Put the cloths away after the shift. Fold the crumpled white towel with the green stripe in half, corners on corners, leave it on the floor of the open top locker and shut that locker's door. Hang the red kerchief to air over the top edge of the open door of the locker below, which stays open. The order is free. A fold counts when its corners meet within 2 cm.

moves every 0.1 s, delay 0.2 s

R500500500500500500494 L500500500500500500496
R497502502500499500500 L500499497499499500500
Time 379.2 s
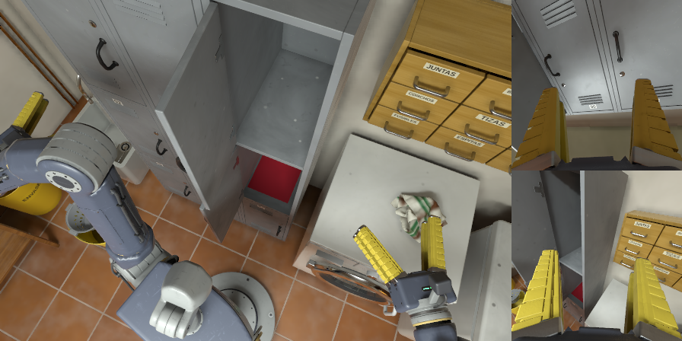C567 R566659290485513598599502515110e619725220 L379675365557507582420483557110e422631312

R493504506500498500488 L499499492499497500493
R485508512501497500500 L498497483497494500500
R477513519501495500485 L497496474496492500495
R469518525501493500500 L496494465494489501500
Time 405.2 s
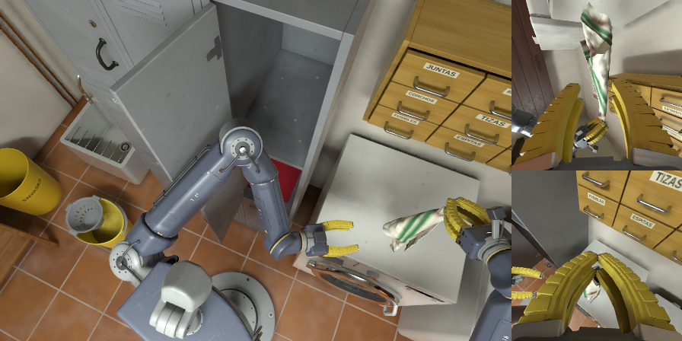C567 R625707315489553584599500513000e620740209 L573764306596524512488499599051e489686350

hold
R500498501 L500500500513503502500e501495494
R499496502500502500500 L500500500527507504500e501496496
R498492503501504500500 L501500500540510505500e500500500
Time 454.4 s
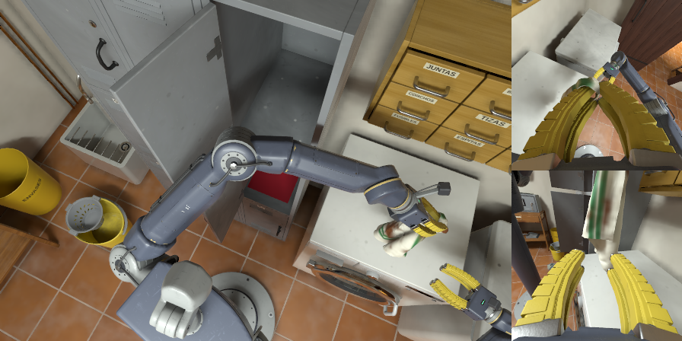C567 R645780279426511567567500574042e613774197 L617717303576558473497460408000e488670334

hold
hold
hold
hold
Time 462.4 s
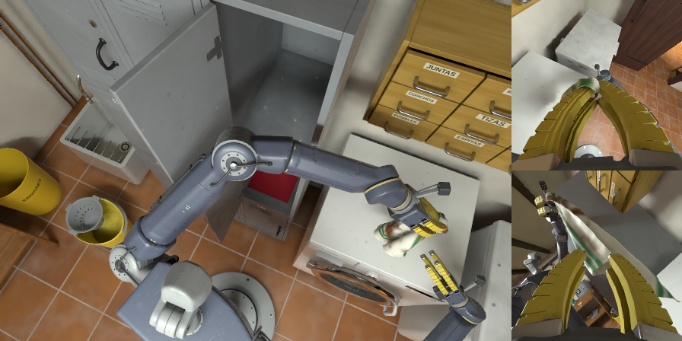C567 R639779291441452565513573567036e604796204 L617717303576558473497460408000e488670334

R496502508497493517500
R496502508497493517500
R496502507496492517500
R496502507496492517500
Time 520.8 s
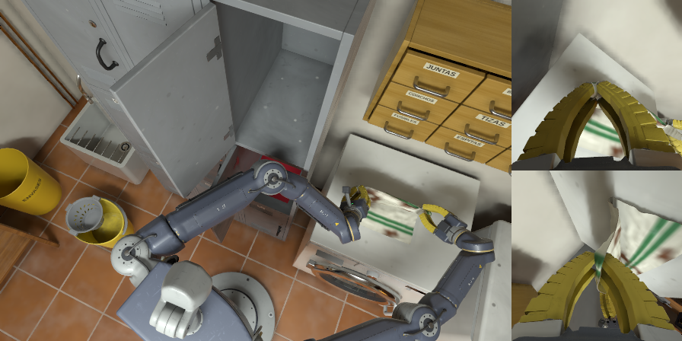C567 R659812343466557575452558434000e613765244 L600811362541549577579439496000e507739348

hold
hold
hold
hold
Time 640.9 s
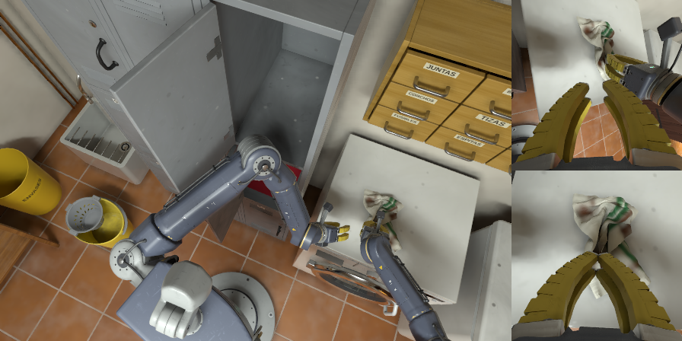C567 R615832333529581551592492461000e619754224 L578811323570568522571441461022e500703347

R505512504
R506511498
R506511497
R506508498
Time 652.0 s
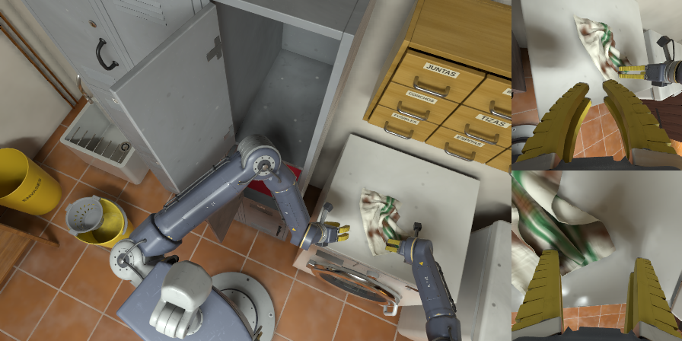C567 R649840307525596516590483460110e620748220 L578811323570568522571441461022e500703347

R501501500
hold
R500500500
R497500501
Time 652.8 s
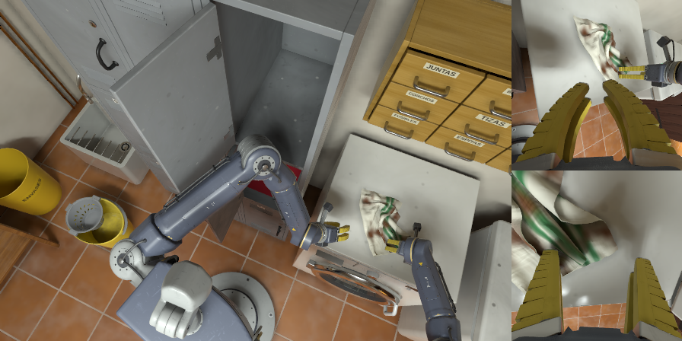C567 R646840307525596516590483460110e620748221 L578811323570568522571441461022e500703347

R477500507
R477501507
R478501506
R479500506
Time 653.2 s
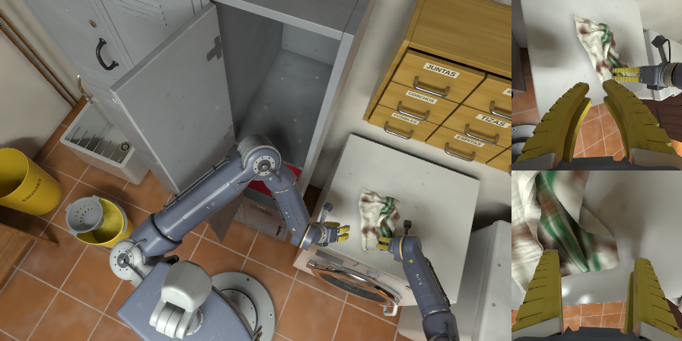C567 R637840310525596516590483460110e620747223 L578811323570568522571441461022e500703347

R480500506
R485500505
R490501503
R496501501
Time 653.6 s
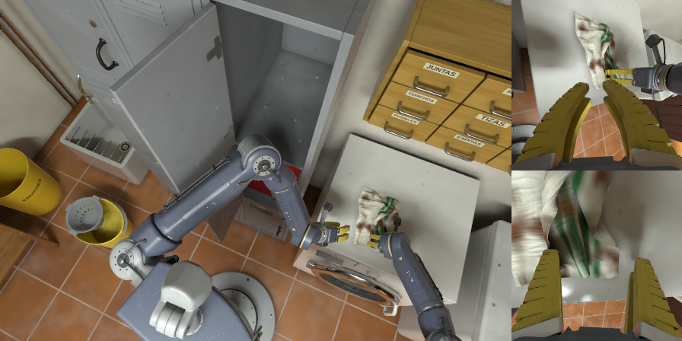C567 R629840313525596516590483460110e620747225 L578811323570568522571441461022e500703347

hold
hold
R500500500
L501501500500500500487
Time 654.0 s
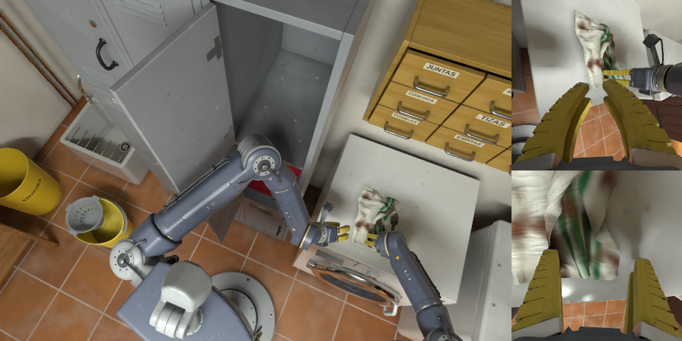C567 R628840313525596516590483460110e620747226 L578811323570568522571441461022e500703347

R499500501 L505505502
R497501501 L511512503501501499478
R495501502 L520522506501502498500e507530506
R494500503 L527530508501502497500
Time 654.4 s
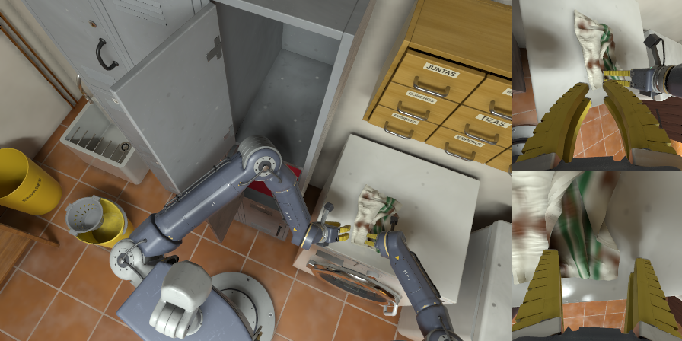C567 R627840313525596516590483460110e620747226 L581814324570568522570441460022e501705347

R495500503 L527531509501502497500
R497500502 L523528506501502497500
L517523503500501498500
R499501500 L512519501
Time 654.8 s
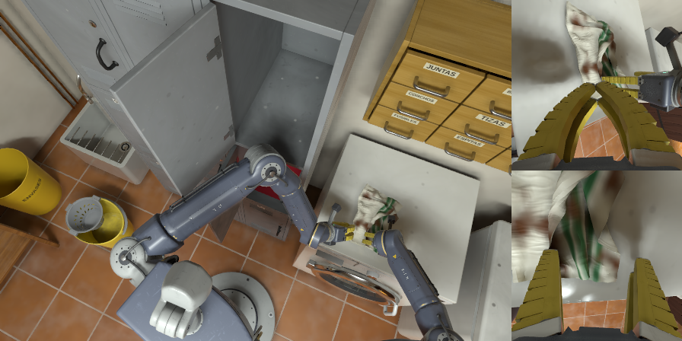C567 R625840314525596516590483460110e619747227 L591826326573565521567439458000e505721348

L509516500
L508516500
L508515500
L507514499e500520502
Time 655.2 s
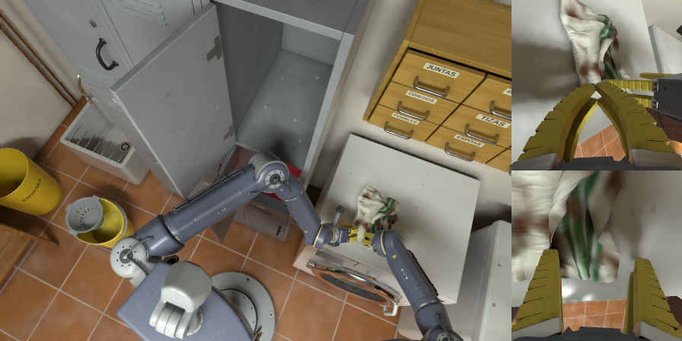C567 R625840314525596516590483460110e619747227 L596833327574564521566438458000e508729346

L506510500e497520506
L503507501e496516507
L501503499e498508504
L500501500
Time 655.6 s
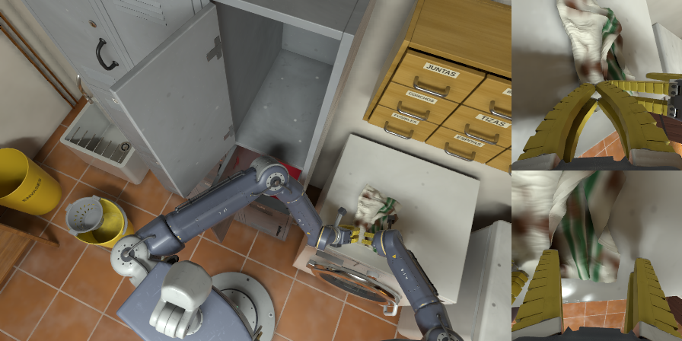C567 R625840314525596516590483460110e619747227 L598838326574564521566438458000e507736347

hold
hold
hold
L500502500
L500504500
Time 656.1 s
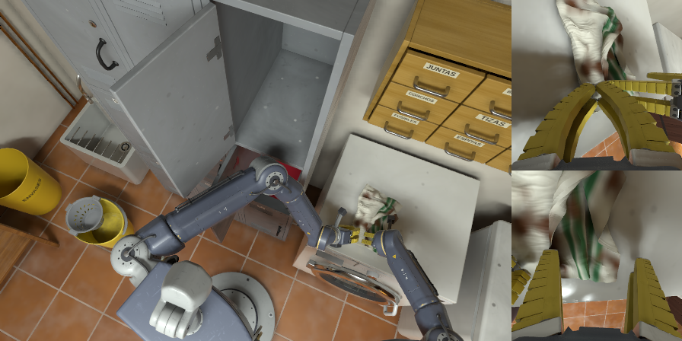C567 R625840314525596516590483460110e619747227 L598838326574564521566438458000e507737348

L500505500
L500505500
L500505500
hold
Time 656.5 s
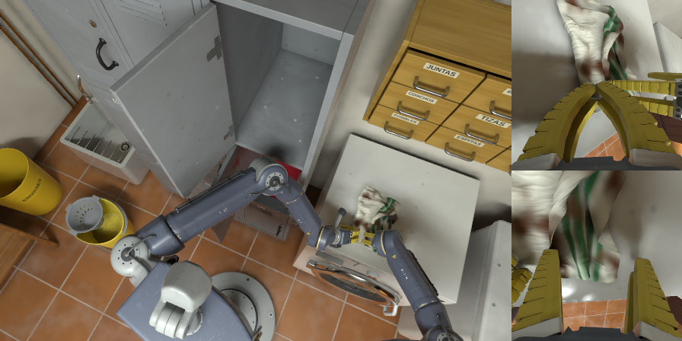C567 R625840314525596516590483460110e619747227 L598839326574564521566438458000e507738348

hold
R503500500 L500505500
R506500498
R510500496
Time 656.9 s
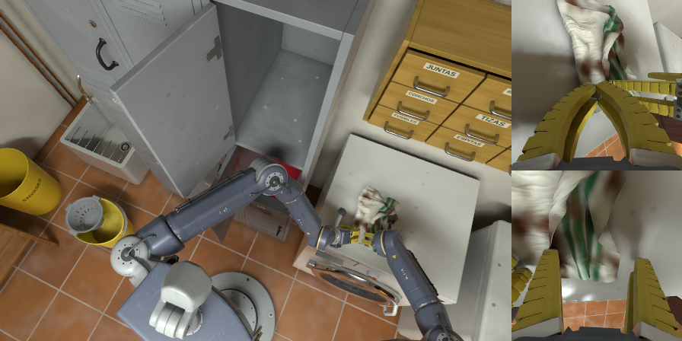C567 R625840314525596516590483460110e619747227 L598839327574564521566438458000e507738348

R513501494
R515501494
R516500493
R516500493
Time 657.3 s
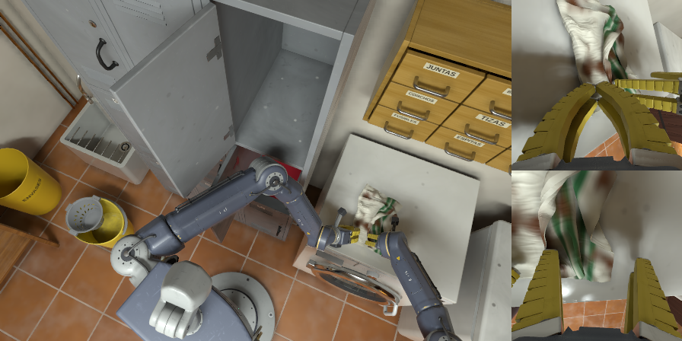C567 R630840312525596516590483460110e620747225 L599839327574564521566438458000e507738348

R516501493
R516501493
R517500493
R516500493
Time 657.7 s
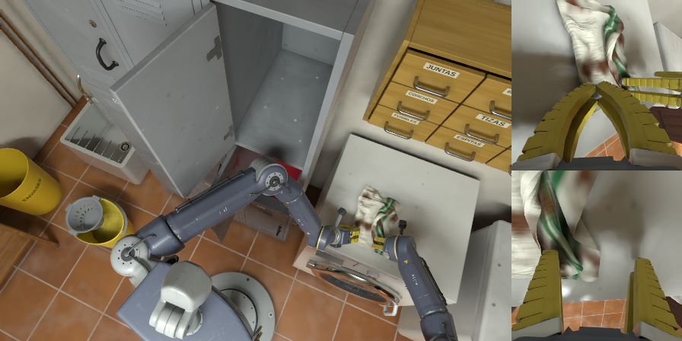C567 R637840309525596516590483460110e620747221 L599839327574564521566438458000e507738348

R516501493
R516501493
R516501493
R516500493
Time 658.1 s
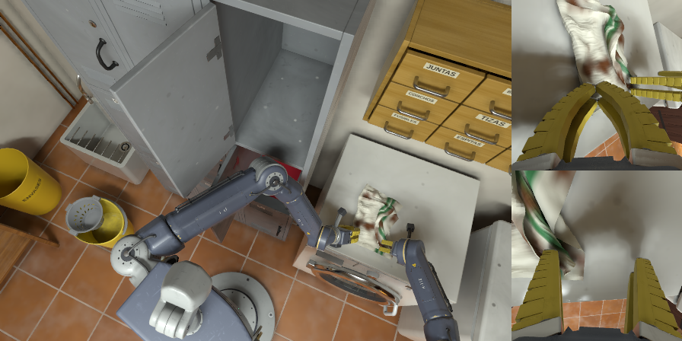C567 R643840306525596516590483460110e620748219 L599839327574564521566438458000e507738348

R516500493e500497497
R516500493
R516500493
R516500493
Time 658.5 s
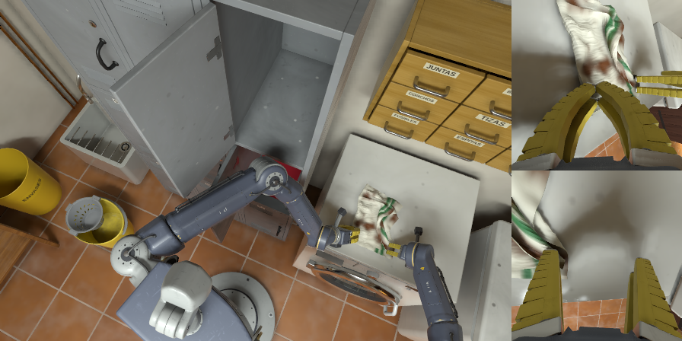C567 R650840303525596515590483460110e620747217 L599839327574564521566438458000e507738348

R516500493
R516498493
R515494493
R514490494
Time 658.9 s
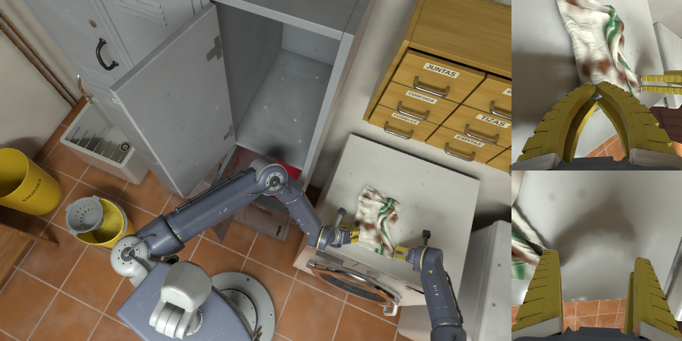C567 R656840299525596515590483460110e620747215 L599839327574564521566438458000e507738348

R512489495
R510491497
R506494498
R503497499
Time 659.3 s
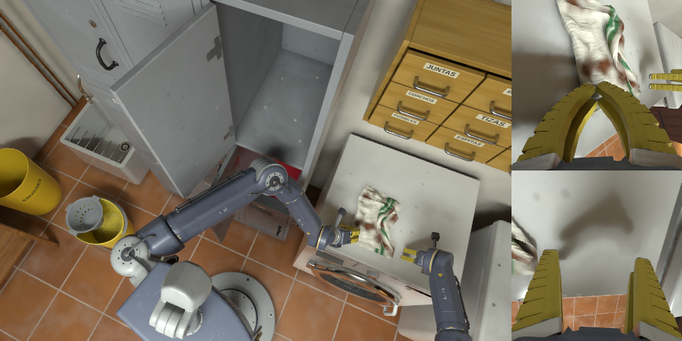C567 R661836297525596516590483460110e620746213 L599839327574564521566438458000e507738348

hold
hold
hold
R491499507
R481498516
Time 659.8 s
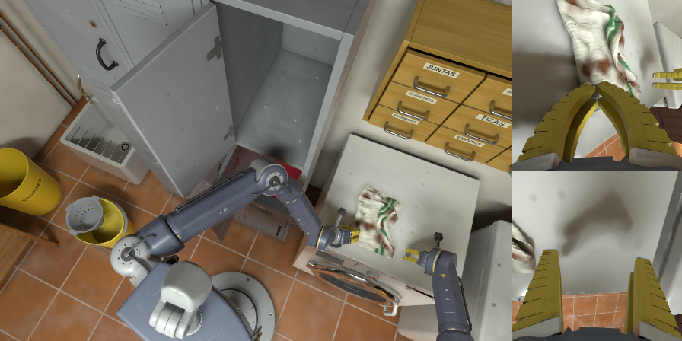C567 R662835297525596516590483460110e620745213 L599839327574564521566438458000e507738348

R469496527
R462495533
R458495536e499494529
R458496535
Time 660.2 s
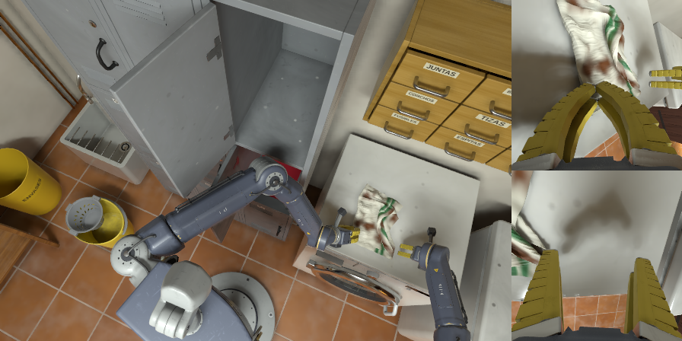C567 R653833305525596516590483460110e620744219 L599839327574564521566438458000e507738348

R463502531
R469509524
R479515515
R489518508
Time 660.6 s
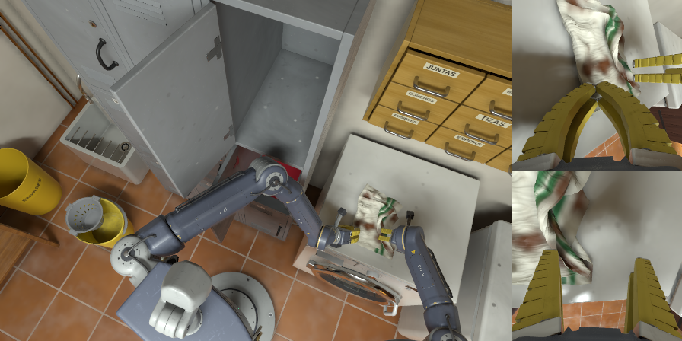C567 R637833319525595515590483460110e619744231 L599839327574564521566438458000e507738348

R500515501
R506509497
R512504493
R517501491
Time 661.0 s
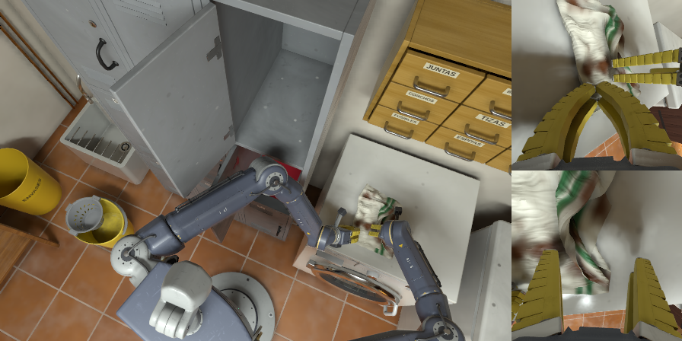C567 R633839321525596515590483460110e619748233 L599839327574564521566438458000e507738348

R519501490
R519500490
R519500490
R519500489
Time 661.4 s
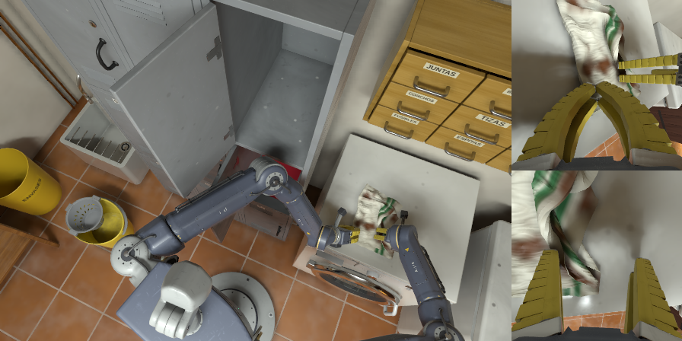C567 R640840318525596515590483460110e619748230 L599839327574564521566438458000e507738348

R519501489
R518501490
R518501490
R519500490
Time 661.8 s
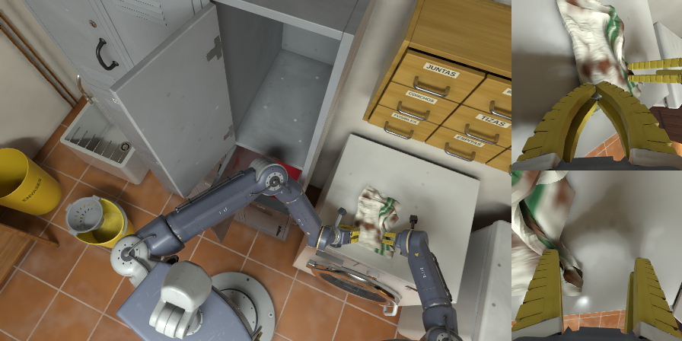C567 R647840314525596516590483460110e619748227 L599839327574564521566438458000e507738348

R519500490
R518500490
R519500490
R518498490
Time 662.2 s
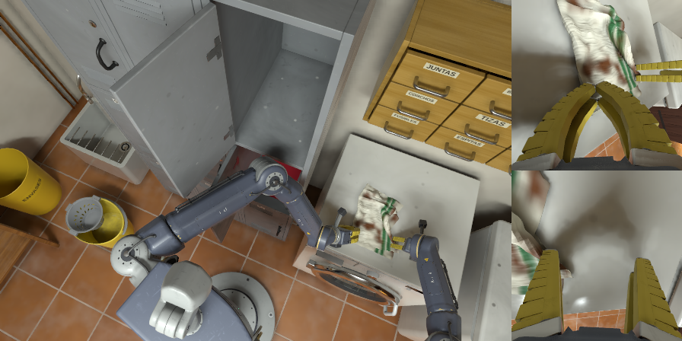C567 R654840309525596515590483460110e620749224 L599839327574564521566438458000e507738348

R516490491e501492496
R513482493
R510479496
R505483498
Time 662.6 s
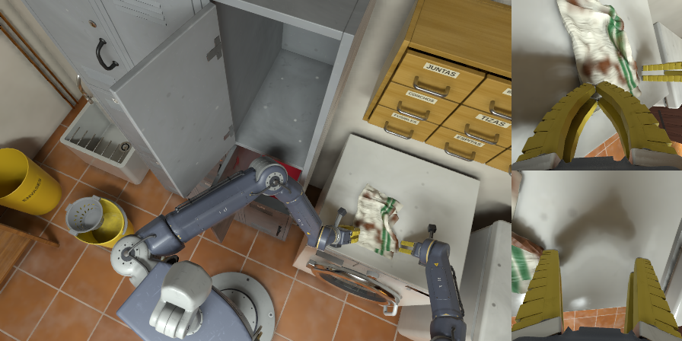C567 R662837305525596516590483460110e620746221 L599839327574564521566438458000e507738348

R496490507
R486497518
R474501530
R466501538
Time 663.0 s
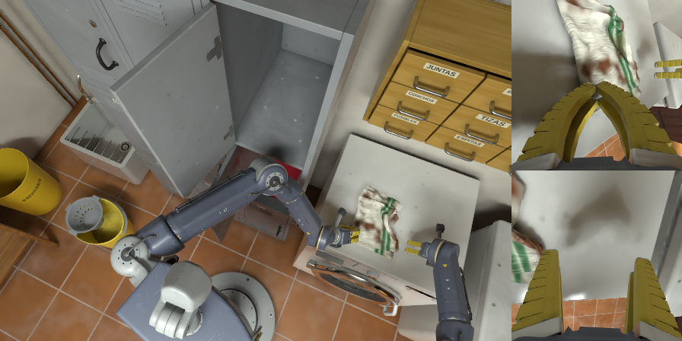C567 R663831306525596516590483460110e620744222 L599839327574564521566438458000e507738348

R462500542
R462500543
R463502541
R466505537
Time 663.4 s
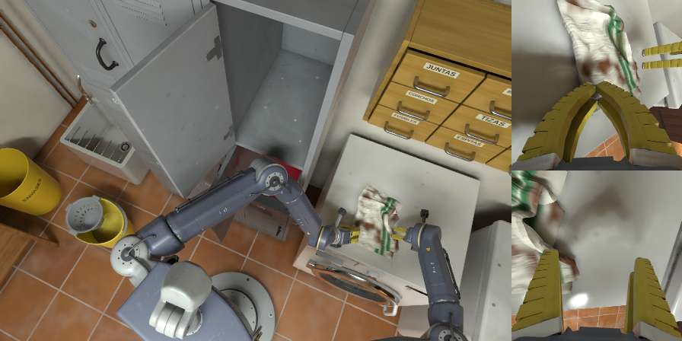C567 R649831322525596516590483460110e618744235 L599839327574564521566438458000e507738348

R473512526
R481518515
R492519506
R500514501
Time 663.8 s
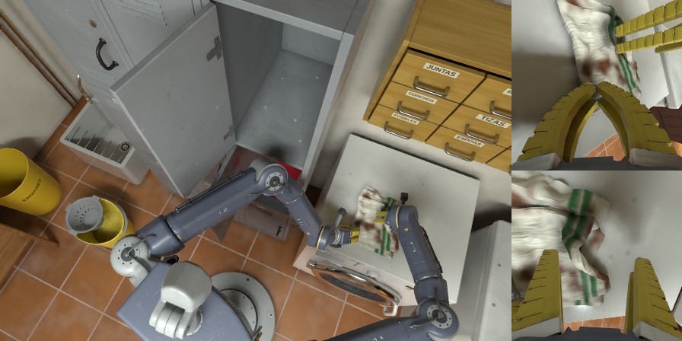C567 R636834335525596515590483460110e616747247 L598839327574564521566438458000e507738348

R508508497
R514504495
R518502493
R520500493e502498496
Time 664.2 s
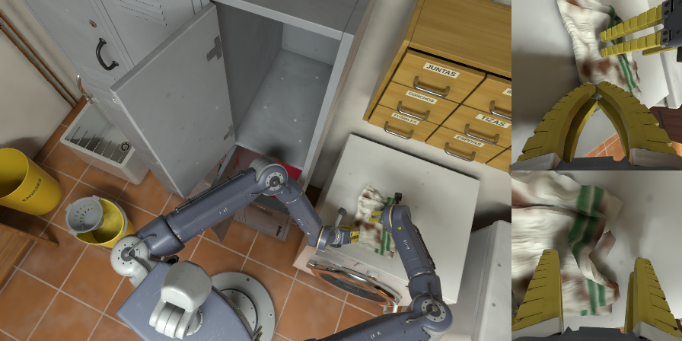C567 R636840335525596515590483460110e615750247 L598839327574564521566438458000e507738348

R521500492
R521500493
R520501492
R520500493
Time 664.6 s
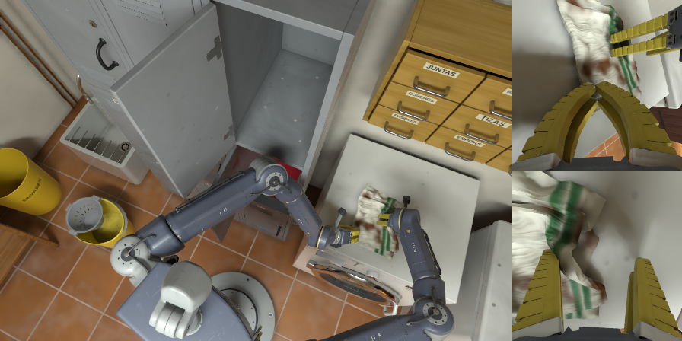C567 R645840332525596515590483460110e616750245 L598839327574564521566438458000e507738348

R520500493
R521500493
R521500493
R520501493
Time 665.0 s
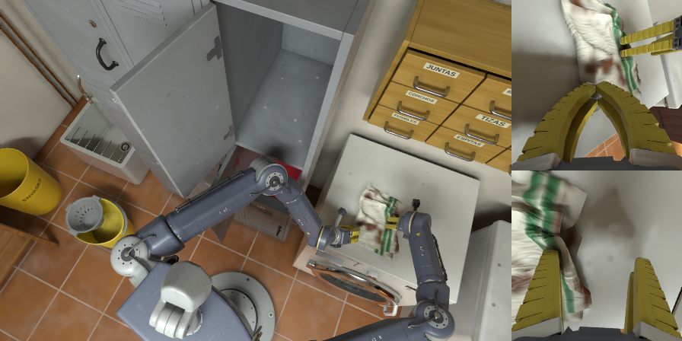C567 R653840329525596516590483460110e616751243 L599839327574564521566438458000e507738348

R520501493
R520500493
R520500493
R520498493
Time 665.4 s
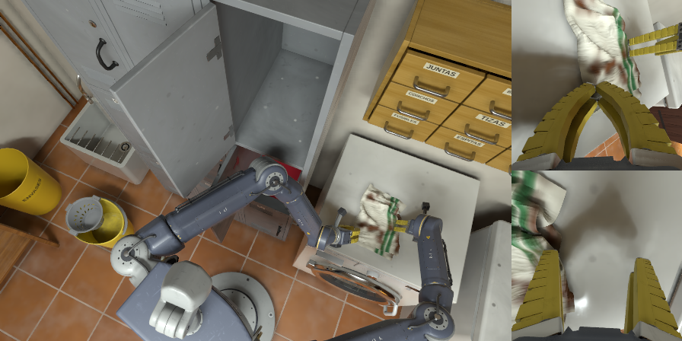C567 R661840326525596515590483460110e616752243 L599839327574564521566438458000e507738348

R518490494
R515482495
R511480497
R506484498
